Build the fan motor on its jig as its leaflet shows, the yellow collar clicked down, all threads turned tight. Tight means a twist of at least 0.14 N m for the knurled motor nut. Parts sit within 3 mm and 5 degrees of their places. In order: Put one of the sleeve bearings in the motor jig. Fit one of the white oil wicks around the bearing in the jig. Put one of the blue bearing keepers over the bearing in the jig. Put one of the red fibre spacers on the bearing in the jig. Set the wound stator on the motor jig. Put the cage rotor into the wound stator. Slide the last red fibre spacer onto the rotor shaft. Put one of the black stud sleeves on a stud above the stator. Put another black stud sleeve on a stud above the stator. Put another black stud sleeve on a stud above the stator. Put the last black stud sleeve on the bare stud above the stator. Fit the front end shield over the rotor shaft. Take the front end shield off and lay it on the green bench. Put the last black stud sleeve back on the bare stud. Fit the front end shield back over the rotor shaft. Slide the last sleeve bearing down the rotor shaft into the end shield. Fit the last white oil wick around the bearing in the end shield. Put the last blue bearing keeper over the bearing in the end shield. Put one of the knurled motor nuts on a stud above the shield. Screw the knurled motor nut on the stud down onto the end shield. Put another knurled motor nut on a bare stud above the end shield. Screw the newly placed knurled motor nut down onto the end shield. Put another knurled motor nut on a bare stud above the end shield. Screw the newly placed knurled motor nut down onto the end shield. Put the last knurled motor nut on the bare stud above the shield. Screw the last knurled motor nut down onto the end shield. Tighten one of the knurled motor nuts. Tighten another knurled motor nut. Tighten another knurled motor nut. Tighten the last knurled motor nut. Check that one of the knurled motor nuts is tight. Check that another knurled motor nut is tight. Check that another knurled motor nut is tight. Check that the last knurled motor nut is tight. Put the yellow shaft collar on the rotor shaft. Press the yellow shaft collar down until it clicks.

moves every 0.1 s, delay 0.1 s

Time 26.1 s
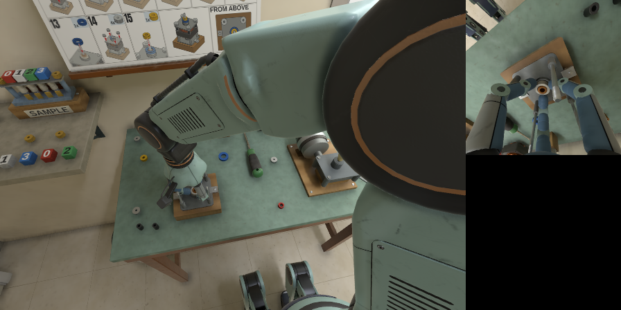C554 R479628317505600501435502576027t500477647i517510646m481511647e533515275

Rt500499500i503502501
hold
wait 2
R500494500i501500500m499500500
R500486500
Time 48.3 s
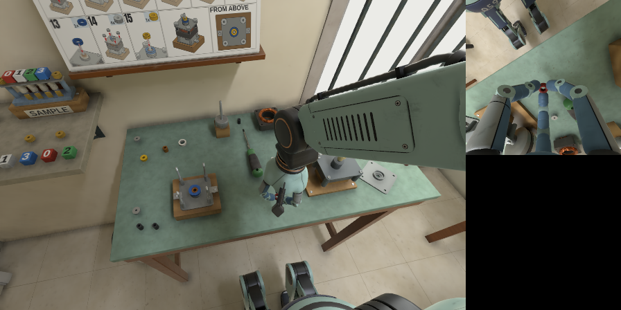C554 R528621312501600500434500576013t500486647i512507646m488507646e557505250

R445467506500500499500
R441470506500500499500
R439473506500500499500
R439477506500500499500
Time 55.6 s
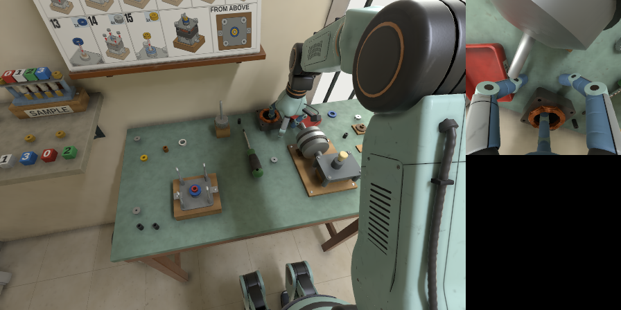C554 R549635381496600506402497481063t500463647i532519647m463524647e553529302

Rm507492499
R499498500m507493499
Rm507494498
R500499500m506494498
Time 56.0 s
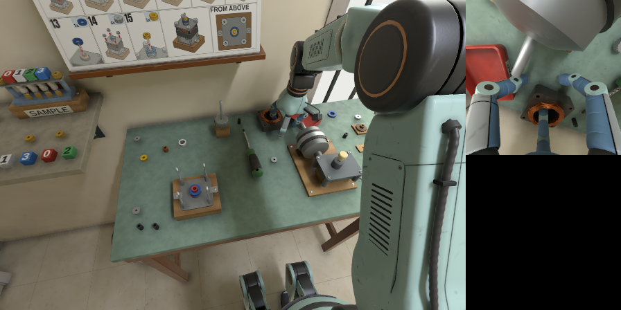C554 R548634381496600505402497481059t500463647i532519647m466519647e553529302

hold
R500498501m505496499
R499491508
R497484516
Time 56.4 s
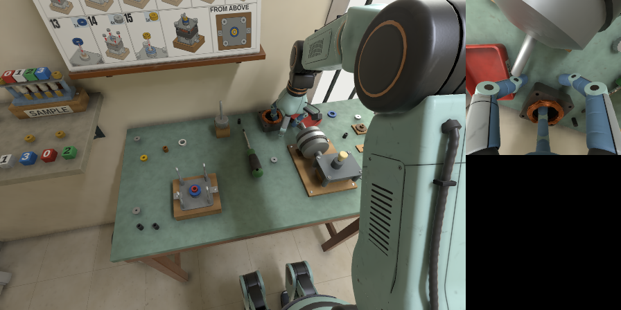C554 R548633381496600505402497481057t500463647i532519647m470517646e553529302

R496478523m501499499
R495476525t500495500i505502500m493505501
R496483517500495500500t500483500i515508500m481512501
R497492508501490500500t500472500i525514500m472517501
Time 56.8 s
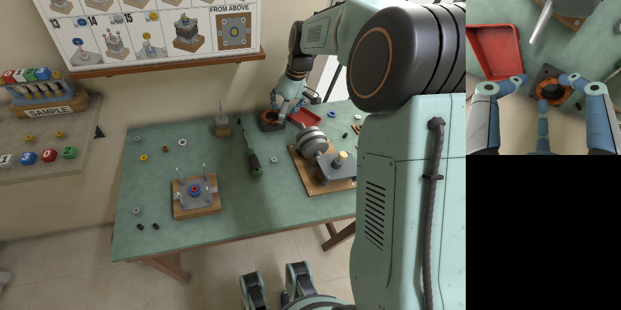C554 R546623391496600505402497480060t500460647i534519647m469517646e552532306

R498497503502487499500t500474500i524514500m474516500
R498498501502486499500
R498498500501485499500i507504499
R498499500501485499500
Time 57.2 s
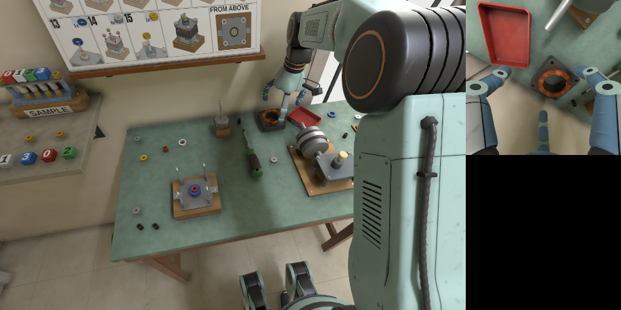C554 R545622392496600506408499461119t500432647i559534647m441534647e552532306

R498499500501485499500
R497499500501486499500
R496499500500485498500
R496500499499485498500
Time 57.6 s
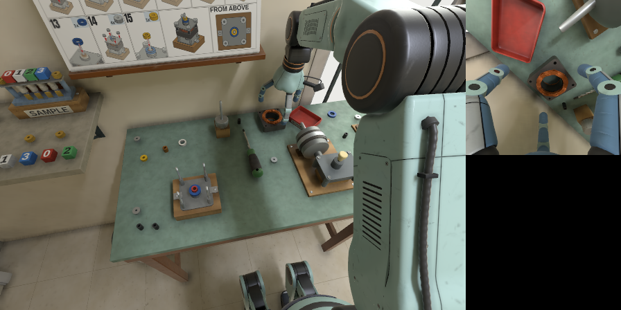C554 R544621392496600507419501442122t500432647i560534647m440535647e551532305

R495502499498486498500
R494503498498487498500
R494504497497487498500
R495505497497489498500
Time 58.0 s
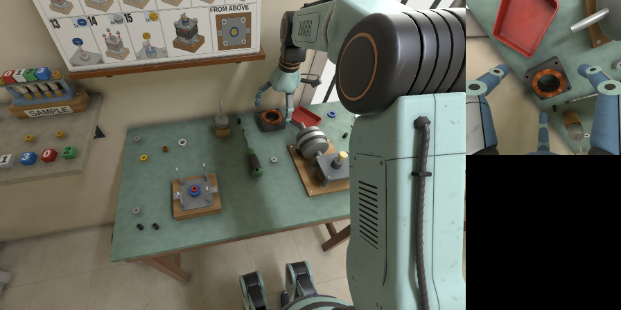C554 R542622391498600503433501426122t500432647i560534647m440535647e550534307

R496507497498490499500
R497508497499491500500
R499507498499495500500
R500507499
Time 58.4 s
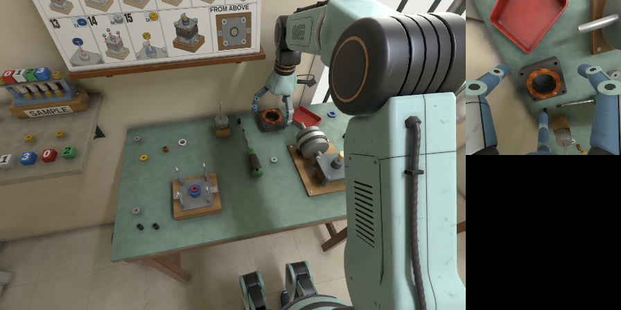C554 R540625390500600500444500417122t500432647i560534647m440535647e549535308

R500506500
R500504500500500500500
R500502500
hold
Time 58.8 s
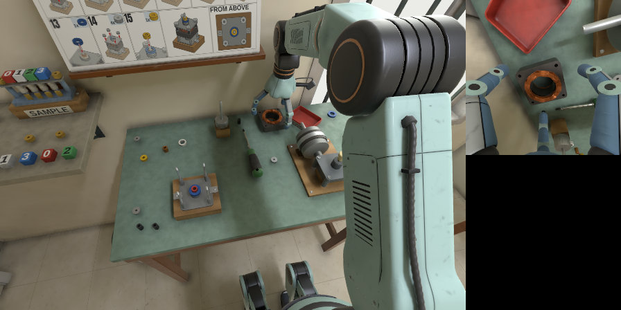C554 R540627390500600500445500417122t500432647i560534647m440535647e549536308

hold
R497504501500498500500
R494508501500496500500
R495509501
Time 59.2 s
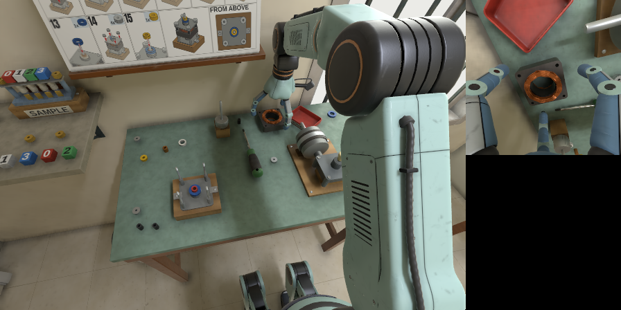C554 R539629390500600500447500415122t500432647i560534647m440535647e548536309

R498508500
R500510500
R501511500
R501510500
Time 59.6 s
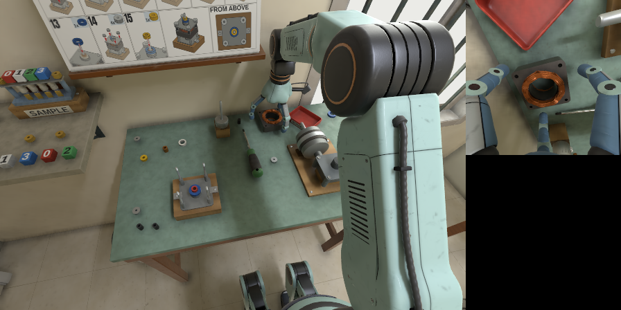C554 R539633390500600500448500415122t500432647i560534647m440535647e548538310

R500506500
R500503500
hold
Rt500507500i495498500m505497500
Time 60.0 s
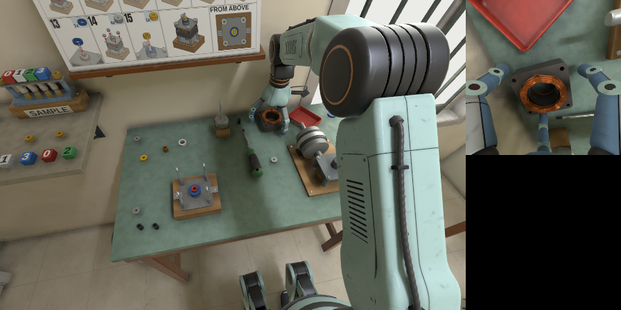C554 R539635390500600500448500415122t500432647i560534647m440535647e548538311

Rt500513500i490494500m510494500
Rt500512500i490494500m510494500
Rt500503500i490494500m510494500
Rt500494500i490494500m510494500
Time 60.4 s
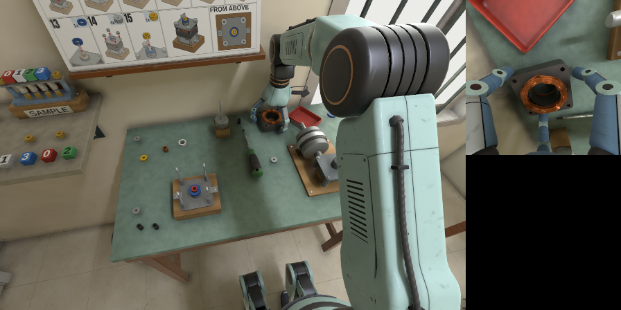C554 R539635390500600500448500415101t500439647i549528647m450529647e548538311

Rt500499500i497498500m504498500
Rt500510501i487493499m513493499
Rt500529498i471484493m529484493
Rt500537495i462478487m537478487
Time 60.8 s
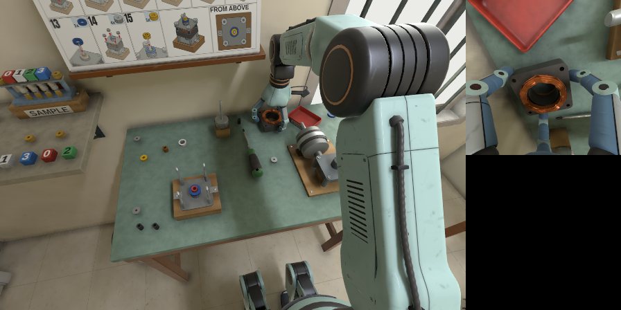C554 R539635390500600500448500415090t500440647i542525647m458525647e548538311

hold
Rt500534495i465478487
R499496499
R499492499i465477487
R500485500
R500480500
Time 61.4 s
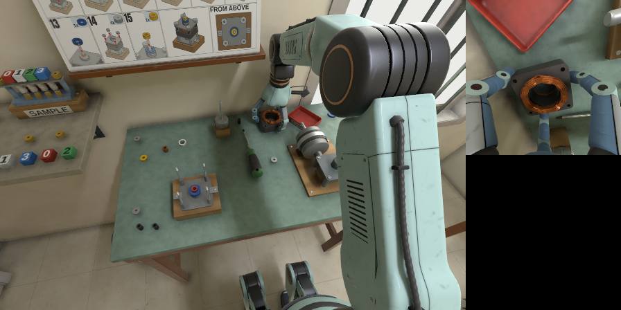C554 R539634390500600500448500415089t500441647i542526647m458526646e548538310

R500481500
hold
hold
hold
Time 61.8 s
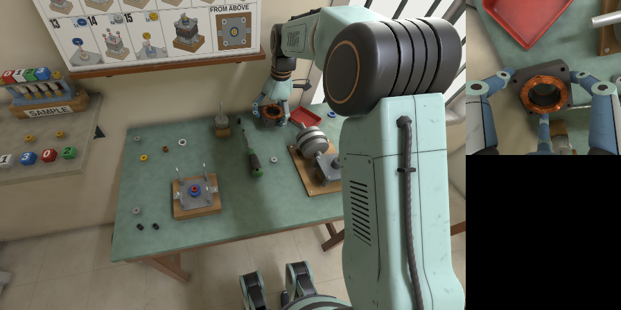C554 R539629390500600500448500415089t500441647i542526647m458526646e548536309

hold
R498490493501500502500
R495482483502501505500i465476487m535476487
R489474469502502508500
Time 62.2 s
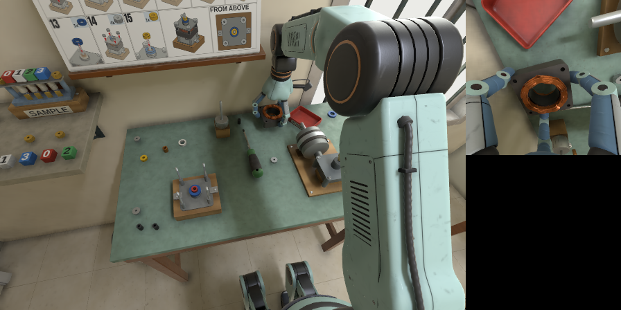C554 R538627388498600501447499415089t500441647i542526647m458526646e549532305

R482470458502503511500
R475469452502503510500
R471469450502502508500
R466472450501500505500
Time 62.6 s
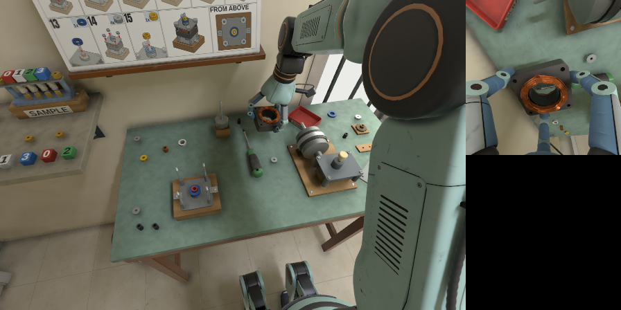C554 R529616370484599505444495417089t500441647i542526647m459526646e550517286

R462474451
R459478454499500499500
R456480454498499496500
R454483454497499494500
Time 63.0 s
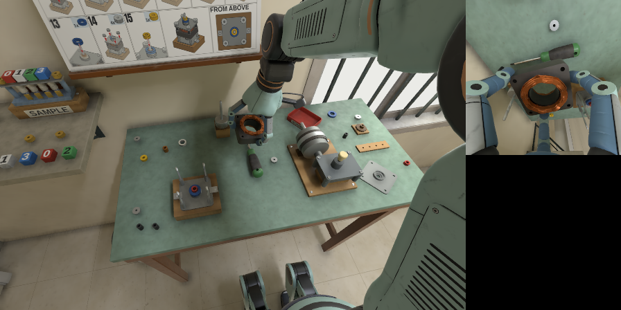C554 R512607350483598506444495417089t500441647i542525647m459526646e549510269

R453486456497499494500
R452489456497499493500
R454491457497500493500
R458493460498500494500i465476487m534476487
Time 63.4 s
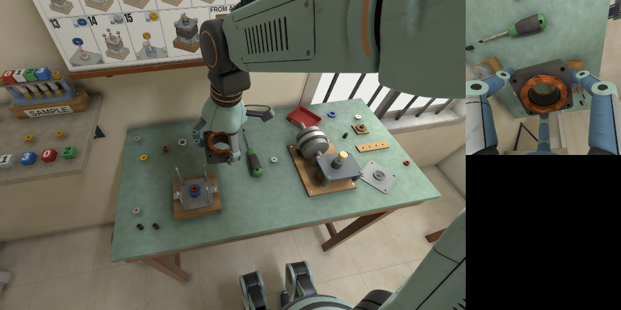C554 R492602330493600502445498417089t500441647i542526647m459526646e547509265

R465496466498500495500
R476502476498501497500
R487506487
R496504495
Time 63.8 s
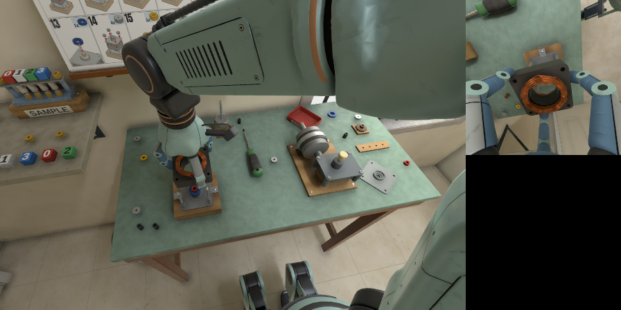C554 R480603317500600500444500417089t500441647i542526647m458526646e543510266

hold
R500497500
hold
hold
R501500500500500501500
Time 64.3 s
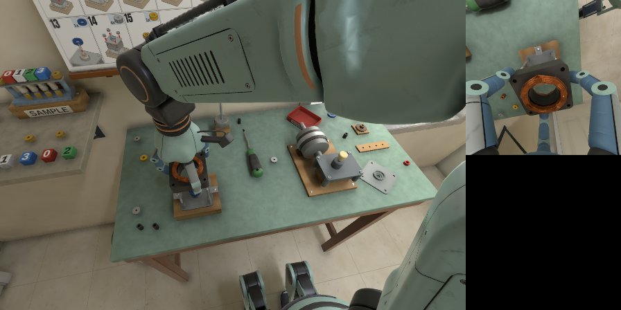C554 R479604317500600500444500417089t500441647i542526647m458526646e543510266

R502503501
R501504501499500501500
R500503500i466475487m534475487
R500502499
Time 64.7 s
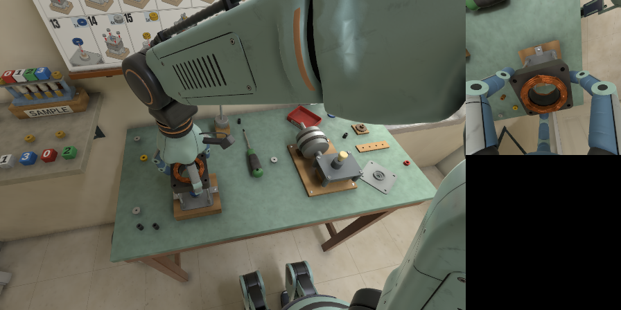C554 R479606317498600499444498417089t500441647i542526647m458526646e542510267

R501502499
R501506500
R500510500
R500513500
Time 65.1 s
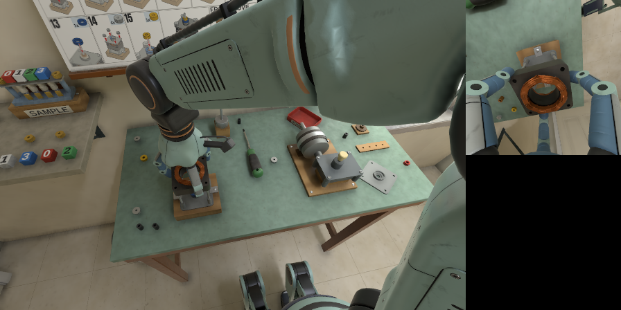C554 R479610317498600499444498417089t500440647i542525647m458525646e541510268

R501513500
R501512500
R500512500
R501513499
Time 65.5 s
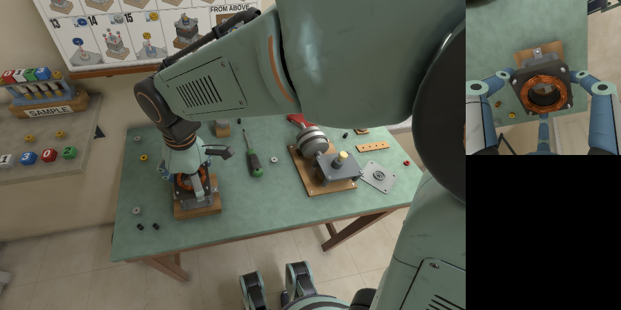C554 R479616317499600499444498417089t500440647i542525647m458525646e539512270

R501512499
R500508500
R500504500
hold
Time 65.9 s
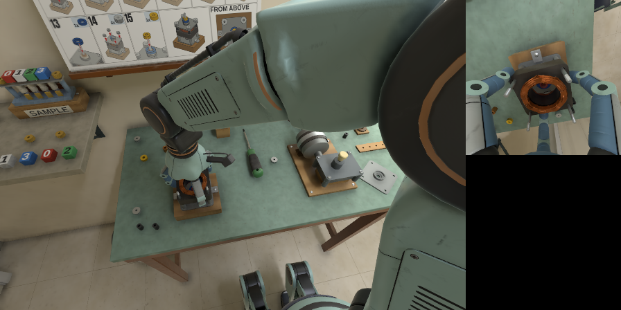C554 R479622317499600499444498417089t500440647i542525647m458525646e537513272

R501501500t500526497i474481492m526481492
R501501500t500509500i491493499m509493499
R501500500t500499500i501500500m499500500
Rt500497500i503502500m497502500
Rt500495500i504502500m496502500
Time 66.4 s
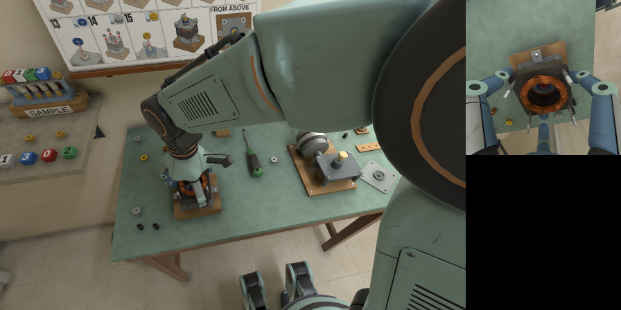C554 R479622317499600499444498417093t500439646i543526647m457527647e537513272

R500500500t500488500i517508500m484508500
Rt500492500i515507500m484508500
Rt500499500i510505499m489505499
Ri503501499m497501499
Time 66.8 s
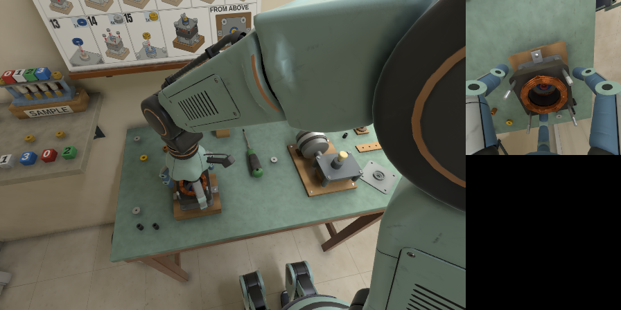C554 R479622317498600499444498417120t500429646i557533647m442534647e537513272

Rm501499500
hold
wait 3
R500488500
R500476500
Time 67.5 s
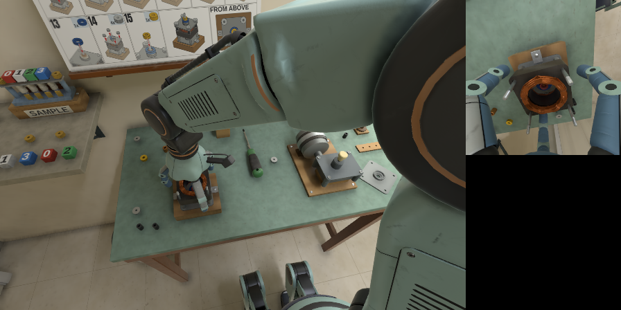C554 R479622317499600499444498417118t500433646i558533646m442533647e538512271

R500465499
R500461500t500505500i494497500m505497500
R500469501t500511500i489494500m510494500
R501481503501501500500t500511500i489494500m510494500
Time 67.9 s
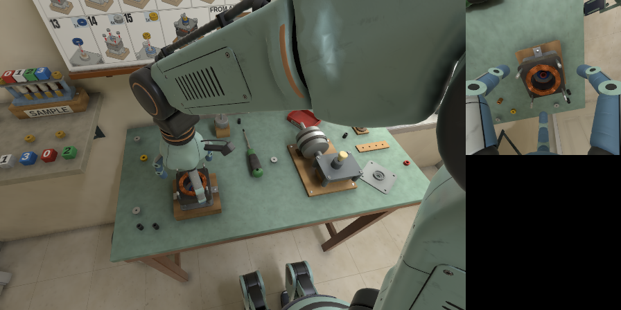C554 R479607317498600499444498417113t500435646i556532646m444532647e542510267

R501487505502502500500t500508500i489494500m510494500
R502490507502503500500t500505500i489494500m510494500
R502493511503505501500t500504500i489494500m510494500
R503495514504506501500t500506500i489494500m510494500
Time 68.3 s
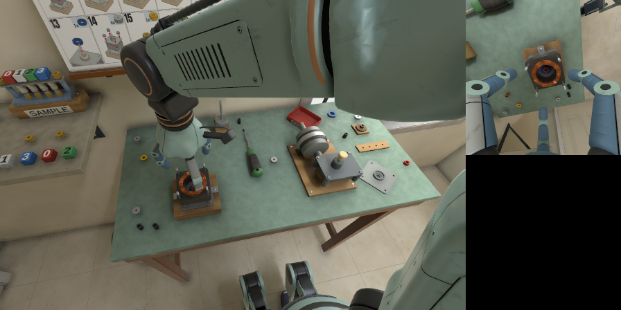C554 R480601319498600502441500419086t500446646i542524646m457525647e544509266

R504496517505507501500t500508500i490494500m510494500
R505497519506508501500t500511500i490494500m511494500
R506499522507510502500t500512500i490494500m511494500
R506501524508511503500t500512500i490494500m511494500
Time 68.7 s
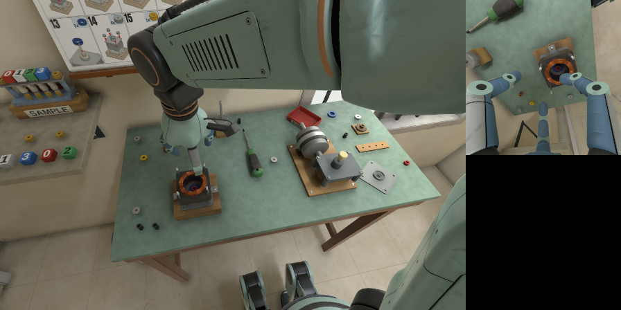C554 R482600327497599510432505427061t500456647i530518646m469518647e545509266

R505503523508511503500t500512500i490494500m511494500
R506504523508511503500t500512500i496498500m505497500
R506505522508511504500t500512500i496498500m505497500
R505506522508511504500t500504499i494496498m507496498
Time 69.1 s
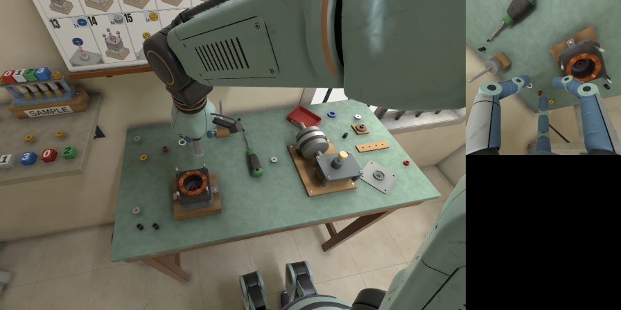C554 R484601338494597522420509440037t500471647i521512646m479512647e545509266

R505507522508511504500t500516493i476486487m524486487
R505508522508511505500t500506498i494496497m507496497
R506508522508511505500t500516494i485491491m516491490
R506509522508511505500t500495503i508505505m491505505
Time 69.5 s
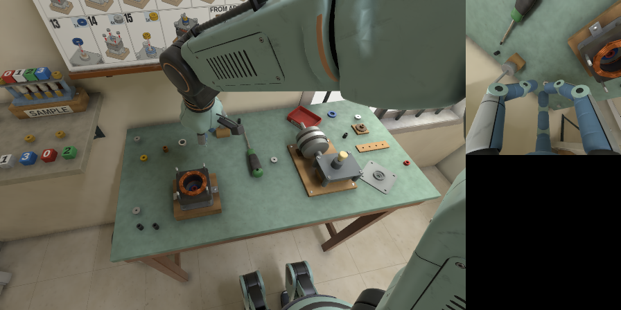C554 R486604348492594534411509455007t500483643i508504641m493504641e544510268

R505510522508510506500t500494504i511507506m488507506
R505511522507510506500
R505511521507509505500
R505512521507508505500
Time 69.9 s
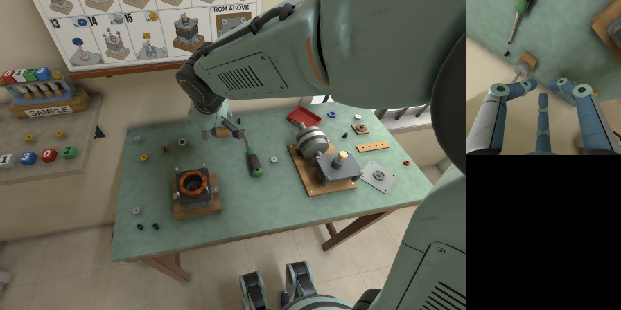C554 R488608358491589545405505470025t500478646i517510646m483510646e543511272

R505511519505507505500
R505511517504505504500
R505509515503504502500
R504507513502502501500
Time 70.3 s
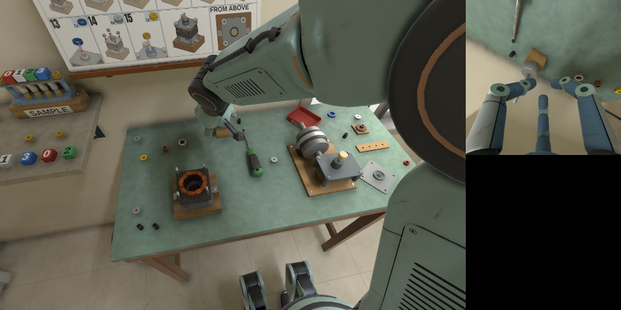C554 R491613366490585552402501479028t500478647i519511646m481511647e541514276

R504505512501501501500
R504505511
R503504508
R502503506
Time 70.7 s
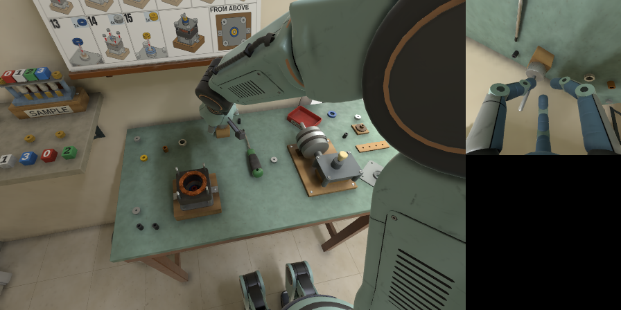C554 R492616371490584553402500481028t500478647i519511646m481511647e540515279

hold
R501500501
hold
R500500500
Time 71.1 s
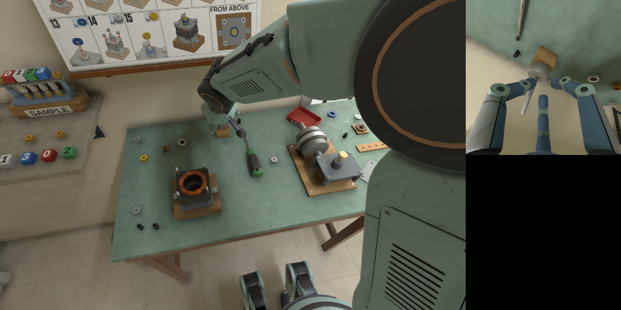C554 R493616373490584553402500481028t500478647i519511646m481511647e540515279

R500500501
R501501504
R503501508
R504503511
R504505512
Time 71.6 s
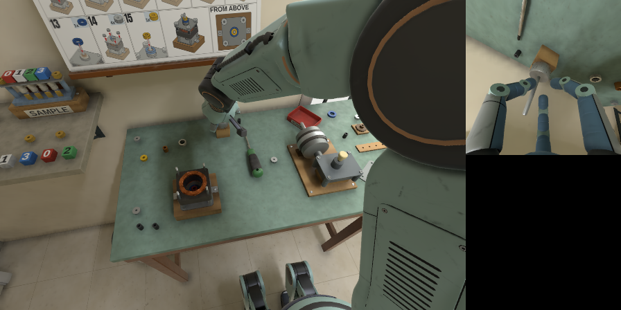C554 R494616375490584553402500481028t500478647i519511646m481511647e539516281

R504505510
R503503508
R501502505
hold
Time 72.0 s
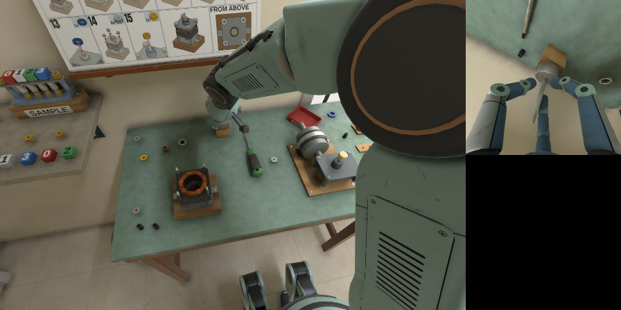C554 R495618379490584553402500481028t500478647i519511646m481511647e539518284

R500500501
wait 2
Rt500505500i496498500m505498500
hold
Rt500505500i496498500m505497500
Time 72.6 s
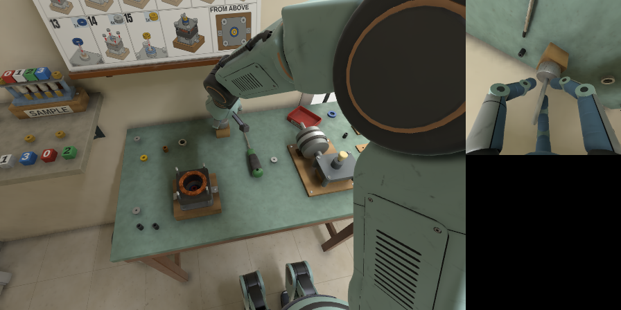C554 R495618379490584553402500481024t500480647i517510647m483510647e539518284

Rt500505500i496497500m505497500
Rt500505500i496497500m505497500
Rt500505500i496497500m505497500
Rt500505500i495498500m505497500
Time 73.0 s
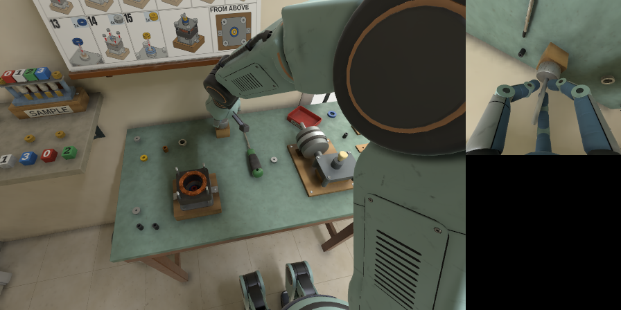C554 R495618379490584553402500481012t500486647i513507647m489507647e539518284

Rt500505500i495498500m505497500
Rt500505500i500500499m501499500
Rt500503498i496497497m505497497
Rt500505496i492495495m508495494
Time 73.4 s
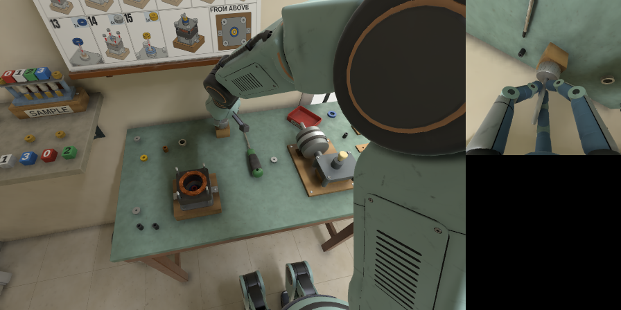C554 R495618379490584553402500481007t500490648i512507647m491506648e539518284

Rt500504497i493496497m507495495
Rt500503498i495497498m505497497
hold
hold
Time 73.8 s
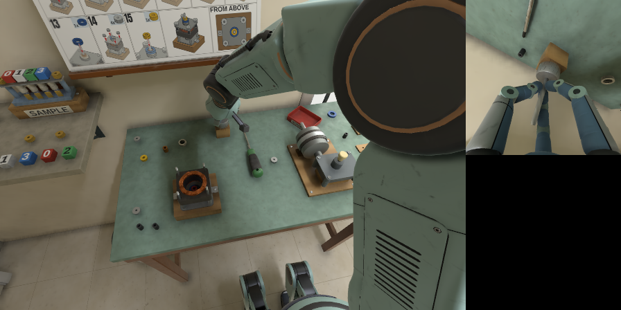C554 R495619379490584553402500481006t500490647i511506646m491505647e539518284

R500492500
R500485500
R500481500
R500480499t500505498i495495497
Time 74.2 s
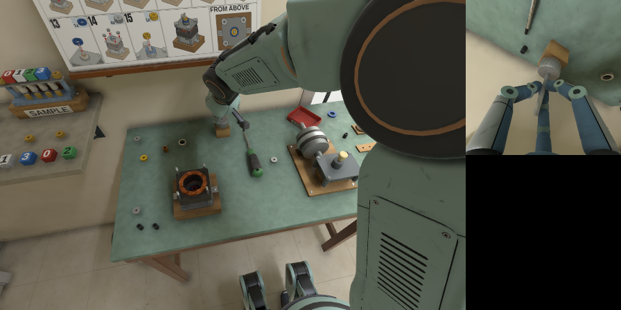C554 R495614379490584553402500481005t500489647i511507647m493505646e540517282

R500479499i494494497
R500481496500501500500t500506497i494494496
R497486483497503501500
R493490468494506503500i496494497
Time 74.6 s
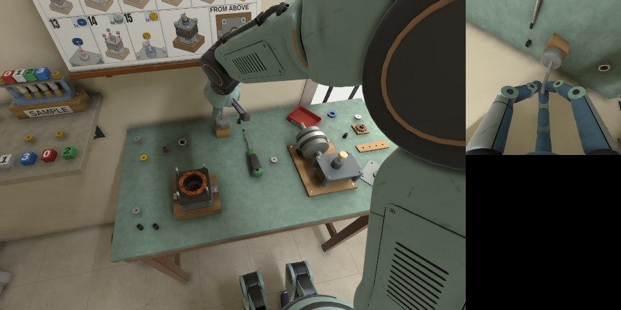C554 R494606376490585552401499483005t500489647i508505645m492506647e542514277

R490489452489510504500i496497498m506494496
R486486444485514504500m506496497
R484482444481516503500t500503499
R483477446478516502500t500503501i499500502m503498501
